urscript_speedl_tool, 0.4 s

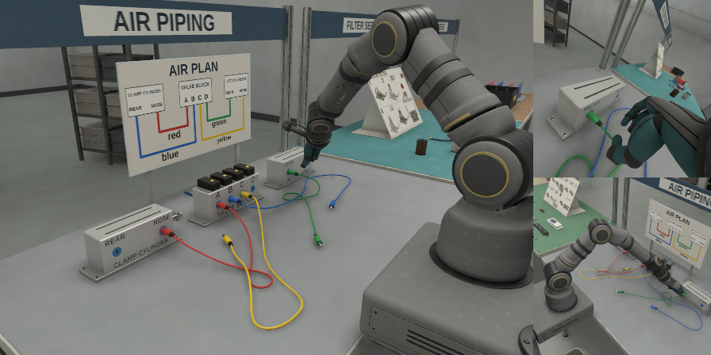R 115 366 1077, -27 94 19, 44 -5 90, 10, tips 14 23 90, 15 55 91, 5 36 63. Base. Camera 450, 0 35 94, 100 -1 0

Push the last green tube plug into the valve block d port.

speedl(in_tool([0.018, -0.170, 0.065, 0.42, -0.22, -1.77]), a=5)
rq_move(222)
set_thumb([0.000, 0.000, 0.000])
set_index([0.000, 0.000, 0.000])
set_middle([0.000, 0.000, 0.000])
set_base([0.000, 0.000, 0.000])
